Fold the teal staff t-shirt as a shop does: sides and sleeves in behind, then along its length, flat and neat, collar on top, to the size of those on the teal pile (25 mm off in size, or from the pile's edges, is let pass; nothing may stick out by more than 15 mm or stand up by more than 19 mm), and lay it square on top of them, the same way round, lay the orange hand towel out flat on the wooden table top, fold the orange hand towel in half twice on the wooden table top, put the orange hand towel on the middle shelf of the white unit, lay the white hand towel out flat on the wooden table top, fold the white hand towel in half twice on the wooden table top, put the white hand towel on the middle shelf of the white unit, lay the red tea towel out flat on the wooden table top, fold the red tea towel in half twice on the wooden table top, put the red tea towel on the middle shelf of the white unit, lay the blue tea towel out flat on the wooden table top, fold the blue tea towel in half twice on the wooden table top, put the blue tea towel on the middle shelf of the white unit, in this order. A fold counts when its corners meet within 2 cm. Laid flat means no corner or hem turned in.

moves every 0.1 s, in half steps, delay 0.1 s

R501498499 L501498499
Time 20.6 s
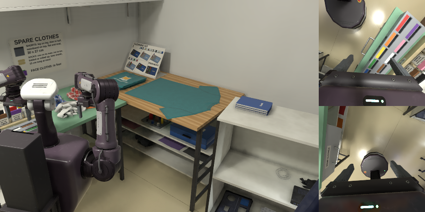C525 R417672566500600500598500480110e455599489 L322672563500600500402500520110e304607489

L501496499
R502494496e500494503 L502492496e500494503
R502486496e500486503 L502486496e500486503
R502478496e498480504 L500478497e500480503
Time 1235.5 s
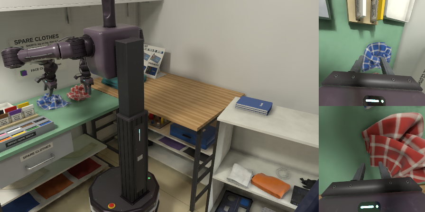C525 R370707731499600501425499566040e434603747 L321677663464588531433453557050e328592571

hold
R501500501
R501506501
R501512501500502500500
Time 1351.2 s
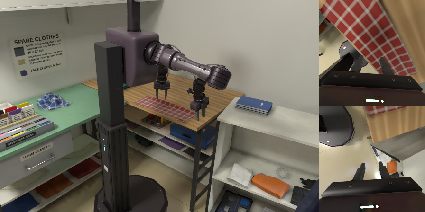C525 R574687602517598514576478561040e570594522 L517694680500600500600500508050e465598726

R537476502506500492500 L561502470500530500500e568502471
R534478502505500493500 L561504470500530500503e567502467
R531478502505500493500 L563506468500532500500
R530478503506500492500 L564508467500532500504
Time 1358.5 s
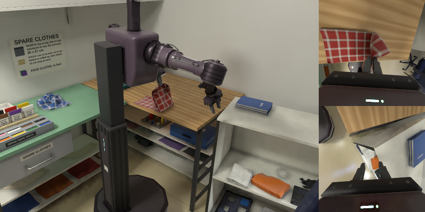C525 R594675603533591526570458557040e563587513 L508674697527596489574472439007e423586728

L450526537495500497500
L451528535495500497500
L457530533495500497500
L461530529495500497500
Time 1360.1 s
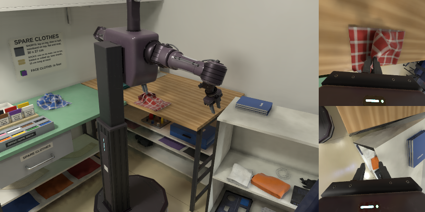C525 R594675603533591526570458557040e563587513 L485698715527594479574466442007e405589721

hold
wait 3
L499500499499500501500
hold
L496504501497500497500
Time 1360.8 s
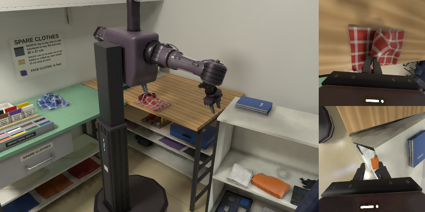C525 R594675603533591526570458557040e563587513 L485699715527594479574466442007e406589722

L493510504498500494500
L488516505495500491500
L487520506492500491500
L488522505491500490500
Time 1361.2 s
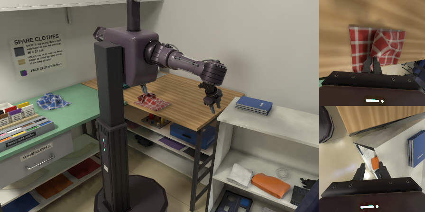C525 R594675603533591526570458557040e563587513 L483701716531592476572461443007e405590721

L491522505492498488500
L490522504494498490500
L491520502495500491500
L494518502493500493500
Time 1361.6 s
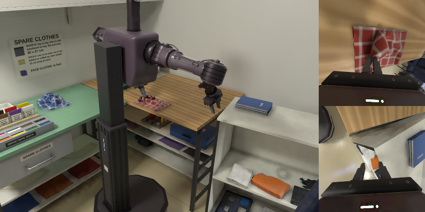C525 R594675603533591526570458557040e563587513 L481707717538588470569452446007e405591721

L494516500493500493500
L496514498496500493500
L496510498
L497504500499500499500
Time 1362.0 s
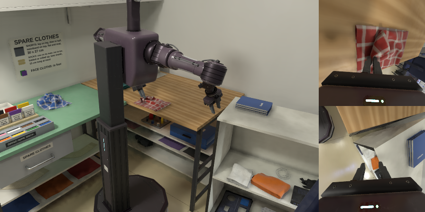C525 R594675603533591526570458557040e563587513 L481710717543584467566446448007e406592721

hold
hold
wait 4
L499498499500500500506
hold
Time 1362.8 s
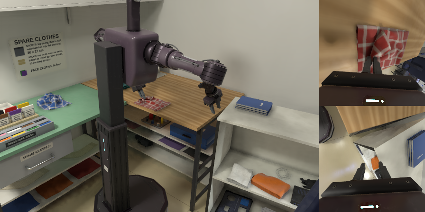C525 R594675603533591526570458557040e563587513 L481711718543584466566446448006e406592722

hold
hold
L500498500500500500508
hold
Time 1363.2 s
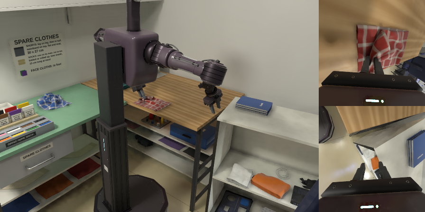C525 R594675603533591526570458557040e563587513 L481710718543584466566446448021e406592722

L497498500500500500505
L497496500
L496494501503500503500
L491488502505500506500
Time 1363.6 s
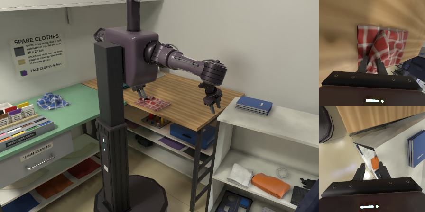C525 R594675603533591526570458557040e563587513 L480710718541585467567447448026e406592721

L487480506507500507500
L484472509509500510500
L488468508512500513500
L490464506513500518500
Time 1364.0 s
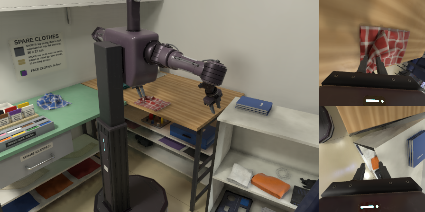C525 R594675603533591526570458557040e563587513 L477704720534591474571458444026e402589719

L491462505516500521500
L494464502514500519500
L496470501512500516500
L497480500506500510500
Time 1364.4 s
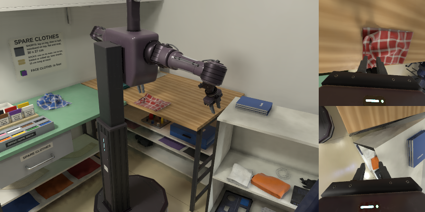C525 R594675603533591526570458557040e563587513 L476696721521596484576473441026e401588719

hold
hold
hold
hold
L505498493501496501500
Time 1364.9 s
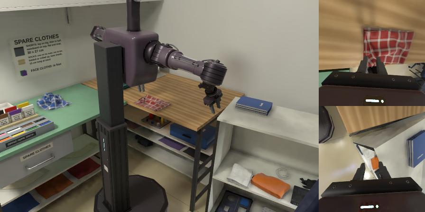C525 R594675603533591526570458557040e563587513 L476696721520597484577474441026e401588719

L512498489502488506497
L519500483504480507500
L524502479502476509500
L524504479502474509500
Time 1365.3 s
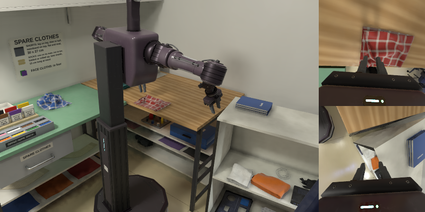C525 R594675603533591526570458557040e563587513 L481696717517598488586480453023e405589721

L522504480504472510497
L521506481504472510500
L519508483502472511500
L518508484502472511500
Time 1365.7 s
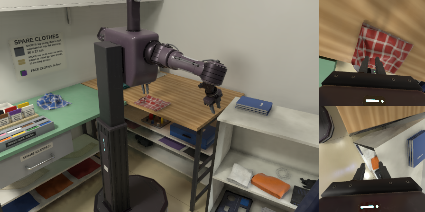C525 R594675603533591526570458557040e563587513 L485698714511599493595487470020e413591725

L515510484504474510496
L512510487502474509500
L512512489502472509500
L509514492504472510500
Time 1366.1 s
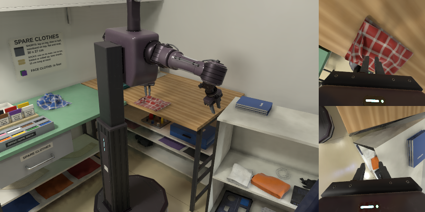C525 R594675603533591526570458557040e563587513 L489701711504600497600496493016e422594728

L506514492502474511497
L503514495502474511500
L503516497504474510500e538508507
L500520497502482506500e534510502
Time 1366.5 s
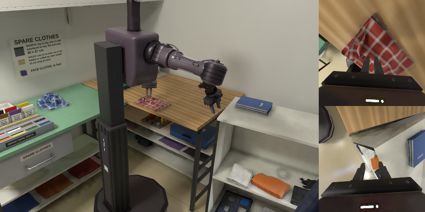C525 R594675603533591526570458557040e563587513 L490705710496600499599504513013e431597729

L499524499501490504500e523510501
L497530500
L499532499
L499526499
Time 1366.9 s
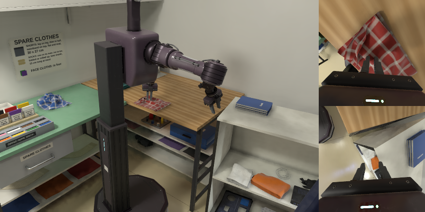C525 R594675603533591526570458557040e563587513 L490711710495600499599505516013e434600729

L499518499
L497510500
hold
hold
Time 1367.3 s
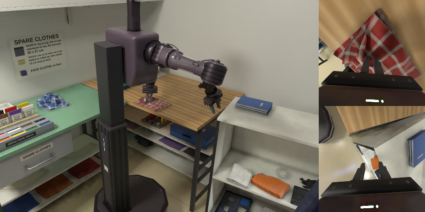C525 R594675603533591526570458557040e563587513 L490713710495600499599505515012e435601729

L499500499
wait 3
L494500500500500500509
L489500499500500503519
L487500498500500500500
L487500498500500497528
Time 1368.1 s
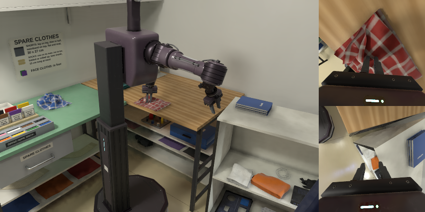C525 R594675603533591526570458557040e563587513 L489713710494600499599506515019e434601728

L486500496500500497500
L486500496500500497510
L487500498
L487500498501500499510
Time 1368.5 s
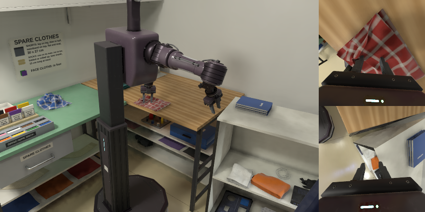C525 R594675603533591526570458557040e563587513 L487713710496600499599504516050e431600728

L487500498
L487500498499500499510
L486500499
L486500499501500499509
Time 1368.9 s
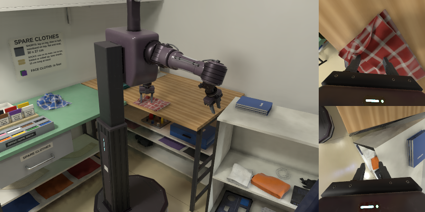C525 R594675603533591526570458557040e563587513 L484713709497600499599503516070e428600728

L487500498
L486500496500500500510
L487500498
L489498497499500499510
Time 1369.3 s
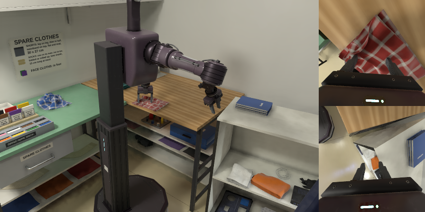C525 R594675603533591526570458557040e563587513 L482713709497600500599503516088e426599728

L487500498
L487500498501500499510
L487500498
L489498497
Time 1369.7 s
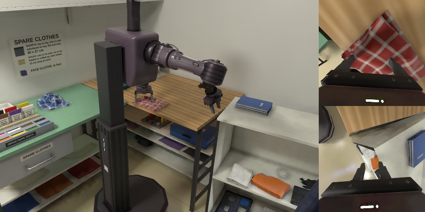C525 R594675603533591526570458557040e563587513 L479713708498600500599502516108e423599727

hold
hold
hold
L499494499
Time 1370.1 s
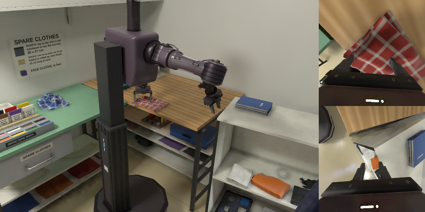C525 R594675603533591526570458557040e563587513 L478713708498600500599502516108e422599727

L497488500
L499480501
L500474500500500500495
L499472499499504499500
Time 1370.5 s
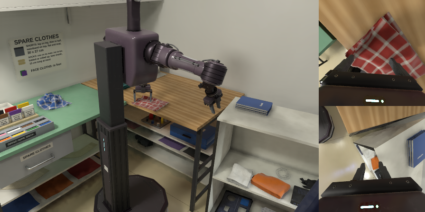C525 R594675603533591526570458557040e563587513 L478709708499600500599501515108e421597727

L497470500497510497486
L496470504498518494500
L495468510496524490487
L492466515496524490500
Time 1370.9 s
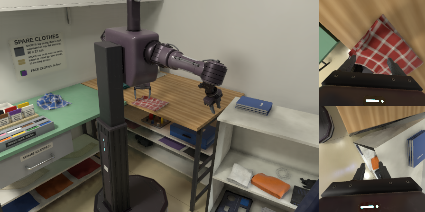C525 R594675603533591526570458557040e563587513 L478702710504600497600496501084e414593725

L486466518495524491491
L485466522495526491500
L484466525496524490495
L487470522496520493500
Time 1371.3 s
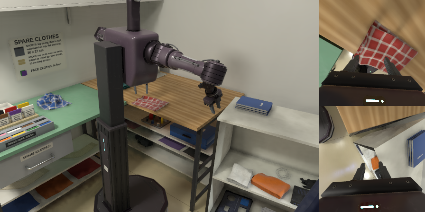C525 R594675603533591526570458557040e563587513 L475694715510599493598489483070e404589721

L491478516498514494500
L494488508
L499496501500502500500
hold
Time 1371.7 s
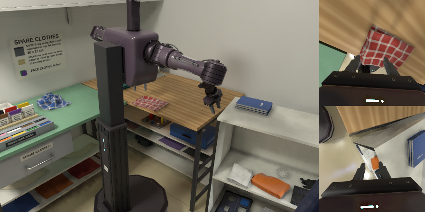C525 R594675603533591526570458557040e563587513 L474692717511599491597487478070e401588719

L499500499500500500500
L496500498499500499495
L487500503498502494500
L480502510498506489486
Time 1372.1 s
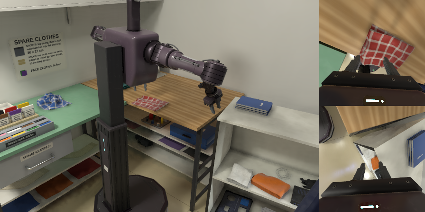C525 R594675603533591526570458557040e563587513 L472692718514599490596484477070e400587718

L471506515497508481500
L466508519497510476476
L466512519497512473500
L468514518495514473490e468494473
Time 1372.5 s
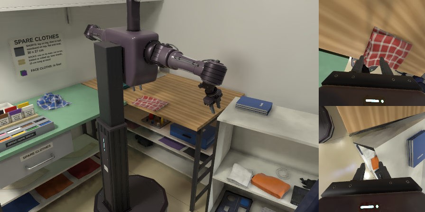C525 R594675603533591526570458557040e563587513 L466695721528595487591469471046e390584711

L475516514495514473500
L481516512496512474496
L483520507493510474500
L487522506490508474495
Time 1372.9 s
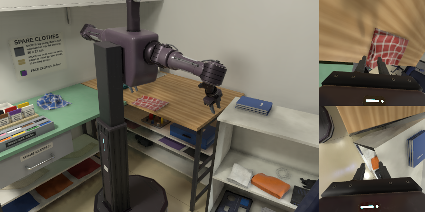C525 R594675603533591526570458557040e563588513 L462699724545587479579451464032e387583708

L488528505490506477500
L490530504490506477500
L493526501491506481500
L496518498494504487500
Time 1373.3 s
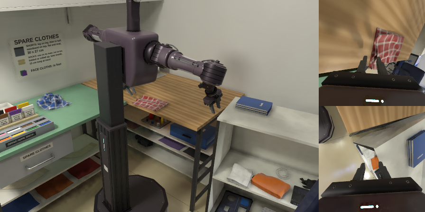C525 R594675603533591526570458557040e563588513 L460705725557576470568435465027e392586712

hold
L500500497500500497500
hold
hold
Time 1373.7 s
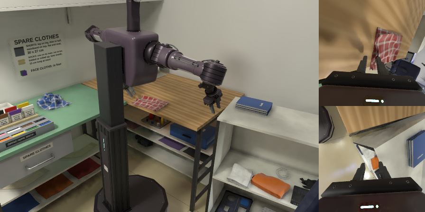C525 R594675603533591526570458557040e563588513 L460706725559574468565433465027e393587713

L506502498499500499500
L516508494497502497500
L525510492498504494500
L529510490496504493500
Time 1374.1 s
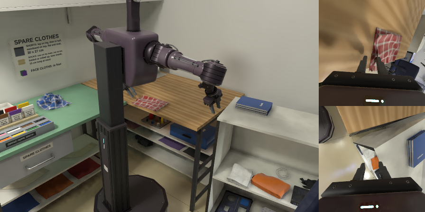C525 R594675603533591526570458557040e563588513 L463708724561572466563431465027e396589716

L528508489496504493500
L525504489496502493500
L521502487
L516500488
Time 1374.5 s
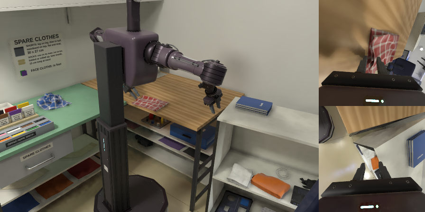C525 R594675603533591526570458557040e563588513 L469709722563568463559427466027e400591718

L516500488
L515500490
L513498488
L513498491
